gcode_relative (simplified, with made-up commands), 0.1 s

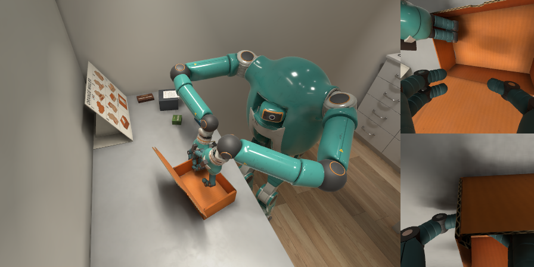R 493 -89 16, 33 -2 -94, 11 99 1, 5, tips 0 -13 128, 12 9 127, -12 9 129. L 551 22 141, 7 -45 -89, 24 87 -43, 55, tips 0 37 135, 12 -36 136, -12 -36 135. Base. Camera 906 429 831, -48 -56 -68, -77 64 2

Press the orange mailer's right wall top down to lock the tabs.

T1 G91 G1 X0.0 Y0.0 Z0.0 A0.0 B0.0 C0.0 S0.0
T1 M100 (thumb) 0.0 -1.2 -0.5
T1 M100 (index) 0.0 1.6 0.6
T2 G91 G1 X2.7 Y-23.0 Z2.4 A-3.7 B1.2 C-1.9 S55.1
